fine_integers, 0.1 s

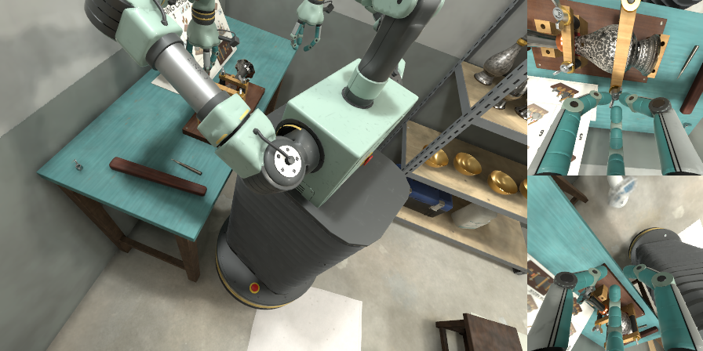R 386 -338 1030, 0 0 -100, -76 65 0, 28, tips 0 -22 147, 19 11 147, -19 11 147. L 483 30 1006, 0 0 -100, -89 46 0, 14, tips 0 15 146, 13 -7 146, -13 -5 146. Base. Camera -84 478 1522, 27 -50 -83, -71 -68 18
38579,-33753,103031,-13205,28483,-44,2772,0,-2175,14681,1899,1101,14657,-1917,1054,14683,48255,3014,100620,-16308,26809,-6,1365,0,1516,14572,1317,-692,14581,-1340,-535,14591,0,0,0

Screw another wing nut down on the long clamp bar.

38525,-33784,103035,-13205,28485,-64,2770,0,-2142,14615,1817,1033,14640,-1884,1096,14682,48155,2930,101279,-19287,24753,28,2225,0,1983,14573,1768,-995,14576,-1750,-882,14590,-12,3,3
